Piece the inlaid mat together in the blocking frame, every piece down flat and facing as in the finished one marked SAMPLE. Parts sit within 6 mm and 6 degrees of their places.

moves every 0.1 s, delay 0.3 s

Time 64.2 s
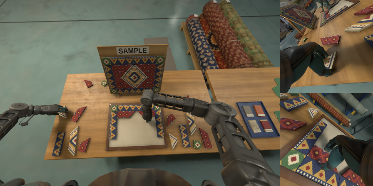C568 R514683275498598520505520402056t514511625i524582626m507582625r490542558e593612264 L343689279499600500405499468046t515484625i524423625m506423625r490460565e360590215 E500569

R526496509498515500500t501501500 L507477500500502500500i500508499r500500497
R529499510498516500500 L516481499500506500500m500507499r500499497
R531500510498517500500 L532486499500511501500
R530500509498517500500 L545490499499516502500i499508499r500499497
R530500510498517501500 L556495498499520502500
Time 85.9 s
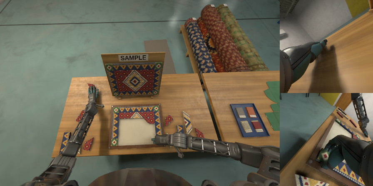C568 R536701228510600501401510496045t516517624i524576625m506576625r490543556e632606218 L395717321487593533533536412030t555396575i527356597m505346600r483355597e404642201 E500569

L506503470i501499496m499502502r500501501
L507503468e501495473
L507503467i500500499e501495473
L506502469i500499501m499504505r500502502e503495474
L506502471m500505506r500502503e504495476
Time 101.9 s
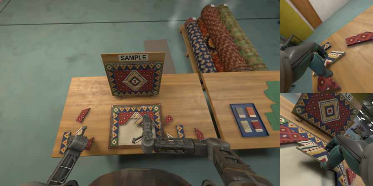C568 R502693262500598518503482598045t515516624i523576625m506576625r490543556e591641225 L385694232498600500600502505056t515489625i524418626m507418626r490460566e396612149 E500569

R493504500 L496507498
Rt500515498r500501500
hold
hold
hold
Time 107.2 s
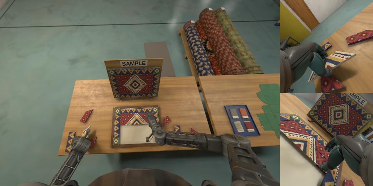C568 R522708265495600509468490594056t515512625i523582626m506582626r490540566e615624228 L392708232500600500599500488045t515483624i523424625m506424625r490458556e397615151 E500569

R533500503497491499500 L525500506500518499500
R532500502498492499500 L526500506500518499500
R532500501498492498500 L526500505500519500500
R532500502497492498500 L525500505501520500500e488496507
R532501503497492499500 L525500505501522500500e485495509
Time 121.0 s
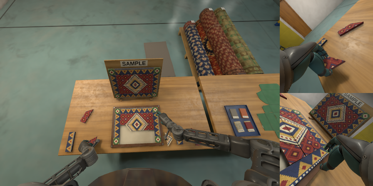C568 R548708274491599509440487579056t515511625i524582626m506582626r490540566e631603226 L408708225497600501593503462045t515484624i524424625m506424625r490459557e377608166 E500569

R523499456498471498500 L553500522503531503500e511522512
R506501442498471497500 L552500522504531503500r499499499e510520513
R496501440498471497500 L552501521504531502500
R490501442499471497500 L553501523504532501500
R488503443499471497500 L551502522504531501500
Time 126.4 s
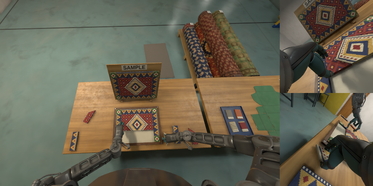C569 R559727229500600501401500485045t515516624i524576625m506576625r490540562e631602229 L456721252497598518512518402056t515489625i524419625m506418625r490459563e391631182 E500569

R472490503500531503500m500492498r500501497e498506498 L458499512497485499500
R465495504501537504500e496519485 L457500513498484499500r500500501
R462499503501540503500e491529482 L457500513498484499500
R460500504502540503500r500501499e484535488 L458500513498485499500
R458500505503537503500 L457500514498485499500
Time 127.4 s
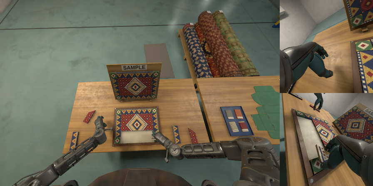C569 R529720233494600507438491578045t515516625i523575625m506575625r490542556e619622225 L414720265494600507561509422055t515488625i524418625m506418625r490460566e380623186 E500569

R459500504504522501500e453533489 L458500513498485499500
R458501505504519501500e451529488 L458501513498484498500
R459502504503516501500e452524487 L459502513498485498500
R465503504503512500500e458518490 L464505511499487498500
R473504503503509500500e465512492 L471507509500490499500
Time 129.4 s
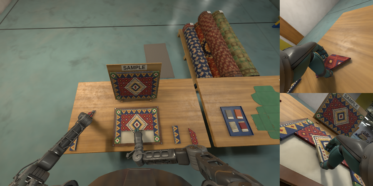C568 R492728238498598519496481598045t515516625i523575625m506575625r490543556e577647214 L375731277499600500592501460055t515488625i524418625m506418625r490460566e382627196 E500569

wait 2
Rt500508499i500496499m500496499 L500501500t500495500i500505500m500505500
Rt500499500i500499500m500499500
Rt500498500i500502500m500502500 L501501500t500495500i500505500m500505500
R500499500t500497500i500505500m500505500 Lt500501500i500505500m500505500
R500493500t500496500i500507500m500507500r500499503 Lt500495499i500502499m500502499r500500499
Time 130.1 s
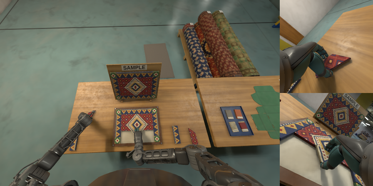C568 R492728239498598519496481598045t514515625i523575625m506575625r490543556e576647214 L375732277499600500592501460050t515486625i524421625m506421625r490460566e382627196 E500569

R501486500500501500500t500498500i500505500r500499505 Lt501489499i499504500m500503499r500500497
R507484500500503500500i500502500m500502500r500499506 Lt501483497i499505499m500504498
R516485499499506500500r500499506e515497500 L499498500t501485498m500506499r500500497
R532489498499511500500t501501500r500499505e523495497 L500489501t501485498i499508499m500508499r500500497
R547493498498515500500e530492492 L502479501500501500500t501486498i499509499
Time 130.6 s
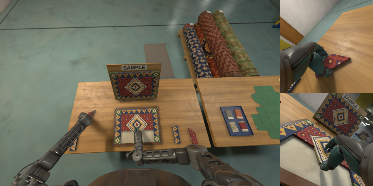C568 R492724239499598519497481598057t514510625i523582625m506582625r490542559e579647214 L375732277499600500592501460046t515484624i524423625m506423625r490460564e382628196 E500569

R558497496497519500500e535489487 L507477499500503500500r500500497
R565499496497522500500r500500501e536487486 L514480495500505501500
R567500496498523501500e537484486 L527485489501509502500r500499497e492490491
R568500497498523501500e536481487 L540491483501513502500e496493488
R568500496497523501500e535479488 L550496479502516502500e501497487
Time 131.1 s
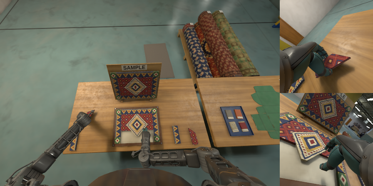C568 R518720237503599514527485595056t515511625i524582625m506582625r490540565e595642209 L378723276499600500590501456045t515483624i523424625m507424626r490460559e378623193 E500569

R567500496497523501500e534477490 L556499477502518503500i500508499m499507498r500499498e505502486
R567500496498523501500e533475491 L558501476502519503500e508505486
R568500497498523501500e532472493 L558501475502520502500e509506487
R568500497498523502500e531470495 L558500476503520502500e510506488
R568500497498523502500e529468496 L557500476503519502500e512508489
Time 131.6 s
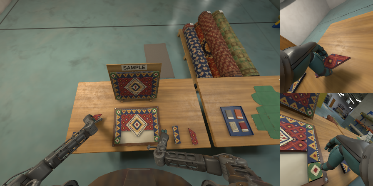C568 R550720235505600508561491579056t515511625i524582625m506582625r490540566e614630203 L400720267495600504576506435045t515483624i524424625m506424625r490458557e379622187 E500569

R568500496498523502500e527467498 L557501476503519502500e514509490
R568500496498523502500 L557501475503519501500e514509491
R568501497498523502500 L557501476503519501500
R566502497499522502500 L557501476503520501500
R557504497499519502500 L557501476503520501500
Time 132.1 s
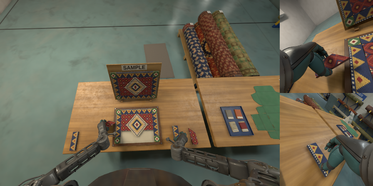C569 R590721232503600502590496543056t515511625i524582625m506582625r490540566e629613202 L434720253493599512544513411045t515483624i524424625m506424625r490458556e385626181 E500569

R546507497499516502500 L555502476503519500500
R531510498499511502500 L547503479503516500500e515510498
R519510499500506501500 L538504483503513500500e513509501
R508507499 L526505489502509500500
L516506494501506499500
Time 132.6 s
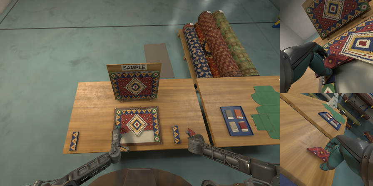C569 R617724231499600499599501512056t515511625i524582625m506582625r490540566e636601202 L463721240497598519512519403045t515483624i524424625m506424625r490458556e394632177 E500569

R499501500 L507504497
L501502499
hold
hold
hold
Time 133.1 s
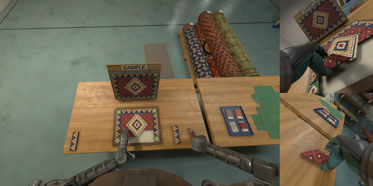C568 R619726231499600500599501510056t515511625i523582625m506582625r490540566e635602202 L471723237499598521502521402045t515483624i524424625m506424625r490458556e398634178 E500569

R500507500500501500500 L500503499
R499513500 L500506498500500501500
R499514500 L499509498
R500510500499500500500 L500510499
R501507500 L500509501
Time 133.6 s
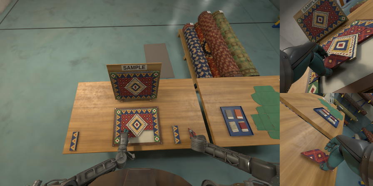C568 R618728231499600500600501510056t515511625i524582625m506582625r490540566e634604202 L471725237499598521502521402045t515483624i524424625m506424625r490458556e399634178 E500569

R501504501 L500506502
L498503504
R499500500 L498501504
L499501503
hold
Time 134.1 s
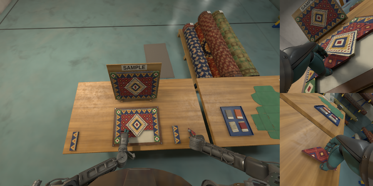C568 R619732231499600499600501510056t515511625i524582625m506582625r490540566e633607202 L470729238499598521502521402045t515483624i524424625m506424625r490458556e400636178 E500569

L500500500
Lt500485498r500499500
Rt500505500i500495500m500495500 Lt500489499i499506499m500505499
Lt500496500i500502500m500502500r499500500
R500501500t500505500i500495500m500495500 Lt500501500i500499500m500499500r500501500
Rt500504500i500495500m500495500 Lt500503500i500496500m500497500
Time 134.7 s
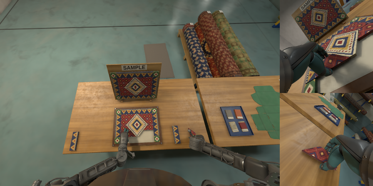C568 R619732231499600499600501510054t515512625i523581625m506581625r490540566e633607202 L470729238499598521502521402045t515484624i524424625m506424625r490457556e400636179 E500569

Ri500499500m500499500 L500499500t500504500i500495500m500495500
Rt500509498i500497499m500497499r500500498 L500493500i500496500
Rt501515497i499495499m500495498r500500497 L498487499i500497500r500501502
Ri499494499r500500497 L493485499500498500500m500499500r500501505
R500498500t501514498i499492499m500492498r500500497 L485485498500494500500r500502506
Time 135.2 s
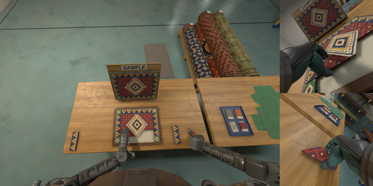C568 R619732231499600499600501510046t515516625i524577625m506577625r490541565e633607202 L470728238499598521502521402054t515488625i524419626m506419625r490458556e400635179 E500569

R500489500m500492499r500500497 L471488497499489500500r500501506
R499480500i500492499r500500497 L457492495498483500500r500500505e482485493
R494477501500497499500r500500497 L446496495497479500500t500499500
R485480501500494499500 L441499494497477499500r500500502
R469486501501488499500r500501497 L438500493497476499500
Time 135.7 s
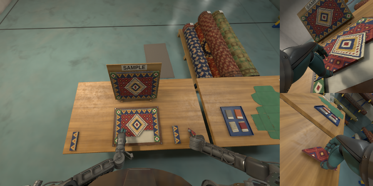C569 R618728231499600499600501510045t515517624i523576625m506576625r490541560e634604202 L458721237496598519517520404056t515489625i524418625m506418625r490460564e393630175 E500569

R455491502501482498500e494513501 L437500493497476499500e481480497
R444496504501477497500 L437500494497476499500e480480500
R439499506502475496500r500501499 L437499495498476499500e481480501
R437500503502475497500 L438500494498476498500e482479501
R437500503502474497500 L438500493497476498500e482479503
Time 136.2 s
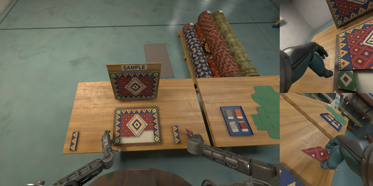C569 R604721231502600500595498530045t515517624i524576625m507576625r490542557e633606202 L429721233492599512553514417055t515488625i524418625m506418625r490460566e382619173 E500569

R437500504502474497500 L438500494497476498500e482479504
R437501504503474497500 L438499494498476498500e483479506
R437500504503474498500 L437499493499476498500e483478508
R437500503503474499500 L437500493499476498500e484478509
R438500504503475499500 L437501493499476497500
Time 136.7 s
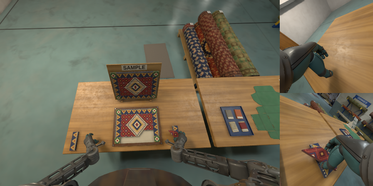C569 R568720234507600507567490573045t515517624i524576625m507576625r490542556e621623202 L393720229494600503587507451055t515488625i524418625m506418625r490460566e372607175 E500569

R438501503503474499500 L439502494499477497500
R437501504503474499500e473520512 L447505494499480498500
R440502504504475499500e473518515 L458507496499484498500
R449503504503478500500e476514514 L472509497500489499500
R459505502502482500500e481510510 L483510498500493499500
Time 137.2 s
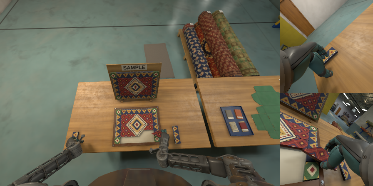C569 R538720236505599515530485594045t515517624i524576625m507576625r490542556e608635206 L364721226498600501599502488055t515488625i524418625m506418625r490460566e366598179 E500569

R473505501501488501500e486507507 L494508498
R483505501501493501500 L498503500
R492504501
hold
L500500500
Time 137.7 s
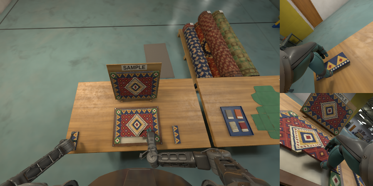C568 R515722238500598520499480598045t515517624i524576625m507576625r490542556e598640211 L353725225500600500600500503055t515488625i524418625m506418625r490460566e367600179 E500569

R501500500
hold
hold
R501503500500499499500 L501506500500499500500
R502506499501499498500 L501513499
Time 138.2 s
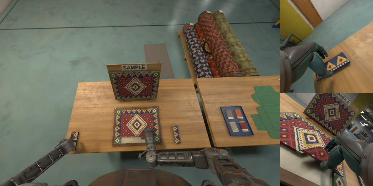C568 R514723238499598521497479598045t515517624i524576625m507576625r490542556e597640211 L353725225500600500600500502055t515488625i524418625m506418625r490460566e367600179 E500569

R502509499 L501514499
R501510499 L500511499
R500508501 L499506500500500501500
R500506502 L500503501
R501503503
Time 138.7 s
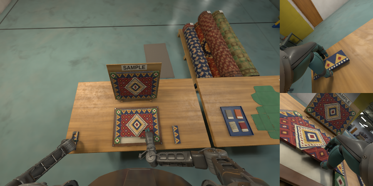C569 R515726238501598522496479598045t515517624i524576625m507576625r490542556e596641211 L353730225500600500600500503055t515488625i524418625m506418625r490460566e370605178 E500569

R502502503 L500501500
R502501503
hold
hold
hold
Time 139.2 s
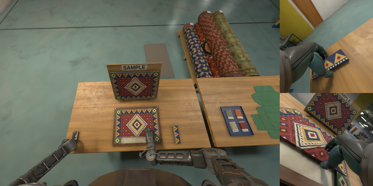C568 R515728239501598521496479598045t515517624i524576625m507576625r490542556e596641211 L353731225499600500600501503055t515488625i524418625m506418625r490460566e370607178 E500569

Rt502514498m499493498r500501500 Li500501500m500501500
Rt501507499i500497500m500496499 Lt500496500i500505500m500505500
Rt500499500i500501500m500501500r500499500 L500501500
Rt499498500i500502500m500503500r500499500 Lt500496500i500505500m500505500
R500499500t500496500i500504500m500504500 Lt500496500i500505500m500504500
R500493500i500504500m500504500 Lt500496499i500502499m500502499
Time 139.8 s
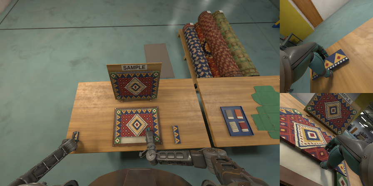C568 R515728239501598521496479598047t516515624i524577625m507577625r490542556e596641211 L353731225499600500600501503048t515486625i524422626m506423625r490460566e371607178 E500569

R501487500t500497500 Lt501490498i499503499m500504498r500500497
R504484500500503500500r500499504 Lt501485497i499505499m500506498
R508485500500506500500r500498506e507496500 L500498500t501486498r500500497
R514488499499510500500r500498506 L499489501t500486498i500508499m500508499r500500497e492488504
R521492500498514500500r500499506 L500480502500501500500
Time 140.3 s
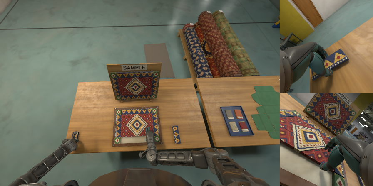C568 R516723240501598521498479598055t516511624i524582625m506582625r490542557e598640211 L353731225499600500600501503045t515484624i523423625m506424625r490460564e371607178 E500569

R526496499497518501500r500500504 L506477502500503500500r500500497
R529499499497521501500 L517480500500506500500
R531500499497522501500 L532486500500511501500t501486498r500499497
R531500499498521501500r500500501 L545491501500516501500
R532500499498521501500e508495493 L557496500500521501500e506508493
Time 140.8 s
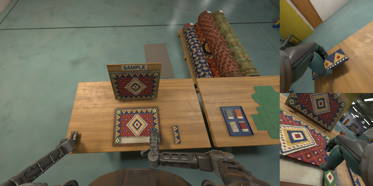C568 R527720239505599516525483595056t515511624i524582625m506582625r490540565e602638207 L356723225499600500600501499045t515484624i524424625m506424625r490460559e366598180 E500569

R532500499497521501500e508495495 L563499500500523501500r500499498e510514491
R531499500497521501500e509494494 L565500501501524501500e513518490
R531500499498521502500e509494492 L566501500501524501500e515520489
R532500499498522502500e510493493 L565500500501524501500e517521490
R532500499498522502500 L565500500501524501500e518521491
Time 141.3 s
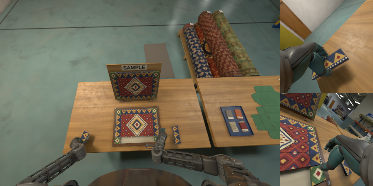C568 R546720238508599508563489577056t515511624i524582625m506582625r490540566e607635202 L388720226496600501591504458045t515484624i524424625m506424625r490458556e369603175 E500569

R531500500498521502500 L565500500501524501500e518521493
R531500499499521502500 L565501500501524500500
R532500499499521502500 L565501500501524500500
R532500499499521503500 L565500500502524500500
R532501499499521503500 L565500500502524500500
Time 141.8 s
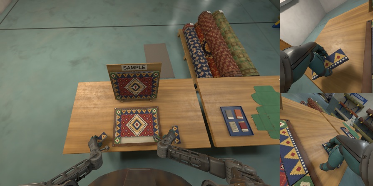C569 R560720237505600503586494550056t515511624i524582625m506582625r490540566e612631199 L420720226495600504568506427045t515484624i524424625m506424625r490458556e379614171 E500569

R531503499499521503500 L564501500501524500500e520521503
R526505499499518502500 L564501500501524500500e521521506
R521507499500514502500 L563502500501523500500e522521507
R515509499500510501500 L555504499501520500500
R509510499500506501500 L544505500501516499500
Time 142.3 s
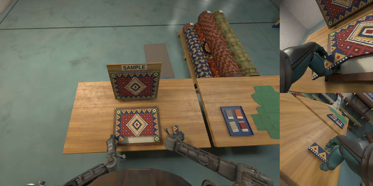C568 R576721237501600499599500515056t515511624i524582625m506582625r490540566e618626196 L454721226497600508529509405045t515484624i524424625m506424625r490458556e391626171 E500569

R503507500 L529506500501511499500
R500503500 L517507500500507499500
L507506500
L502502500500501500500
L500500500
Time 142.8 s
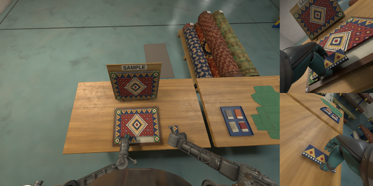C569 R581725236499600499600501505056t515511624i524582625m506582625r490540566e618625195 L475724226500599510503510401045t515484624i524424625m506424625r490458556e400633173 E500569

L500500500
hold
hold
R500507500 L500502500500500501500
R501513501 L500504500500499502500
R500514500499501500500 L500506501
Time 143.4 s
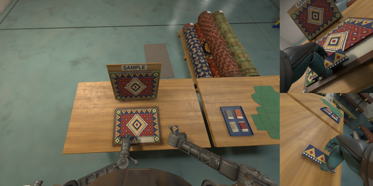C568 R581725236499600500600501505056t515511624i524582625m506582625r490540566e618625195 L475724226499599510503510401045t515484624i524424625m506424625r490458556e400633173 E500569

R500511500 L500506501500500501500
R500507500500500500500 L500505501
R500503500 L500503500
Re501500503 L499502499
L498501499
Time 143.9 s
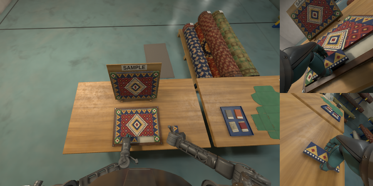C568 R581731236499600499600501505056t515511624i524582625m506582625r490540566e615628195 L475727226497599510503510401045t515484624i524424625m506424625r490458556e402635174 E500569

hold
hold
L500500500
hold
Rt500505500i500495500m500495500 Lt502489499i499505500m500506499r500499500
R500501500 Lt501496500i500502500m500502500
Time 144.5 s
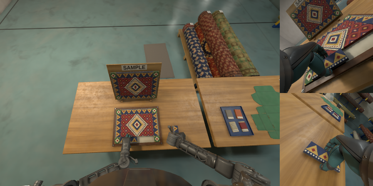C568 R581731236499600499600501505056t515511624i524582625m506582625r490540566e616628196 L475727226497599510503510401045t515484624i524424625m506424625r490458556e402635174 E500569

Rt500505500i500495500m500495500 Lt500501500i500499500m500499500r500501500
R500501500t500504500i500495500m500495500 Lt499503500i500497500m500497500r500501500
Ri499499500m500498500 L500499500t499505500i500495500m500495500
Rt500509499i499497500m500497499r500500498 L500493500
Rt501515498i499495499m500495498r500500497 L499487499t500502500m500497500r500501504
Ri500494499m500494498r500500497 L495486499500501500500r500501505
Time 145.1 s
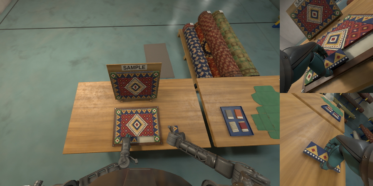C568 R581731236499600499600501505047t515515624i524576625m506576626r490540566e615628196 L475727226497599510503510401052t515487624i524421625m506421626r490458556e402635174 E500569

R500499500t501515498i500492499m500492498r500500497 L490488499r500500507
R500489500r500500497 L480491499499500500500r500501506
R499479500r500500497 L472494499
R494477499500496500500r500500497 L465494499499500500500r500500502e470481507
R486480498500491499500 L462492498498500499500r500500501
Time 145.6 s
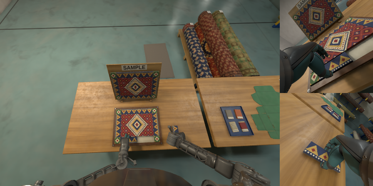C569 R581730236499600499600501505045t515516624i524576625m507576625r490540562e616627196 L471721225497599510502510401056t515489624i524418625m507418626r490459563e396631173 E500569

R472486496501483499500r500501497 L460490498r500500501
R460491494501476498500e491509504 L459489498498500500500
R451496492501469498500 L460488498498500500500
R445499494501466498500m499493499r500501499 L460488499498500500500
R443500492501464498500 L460488498t500499500
